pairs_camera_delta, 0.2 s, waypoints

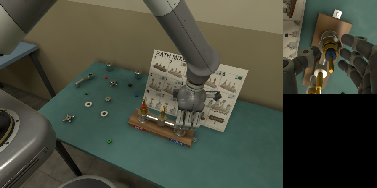R 178 102 669, -1 72 69, -14 68 -72, 40, tips 0 -33 176, 30 30 178, 0 30 178, -30 30 178. Camera 661, 1 -71 -70

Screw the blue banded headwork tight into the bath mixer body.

position x=-1 y=+1 z=+0 rotation rx=+0.7 ry=-35.9 rz=-34.7 grip=+1 thumb thumb_x=+0 thumb_y=+0 thumb_z=+0 index index_x=+0 index_y=+0 index_z=+0 middle middle_x=+0 middle_y=+0 middle_z=+0 ring ring_x=+0 ring_y=+0 ring_z=+0
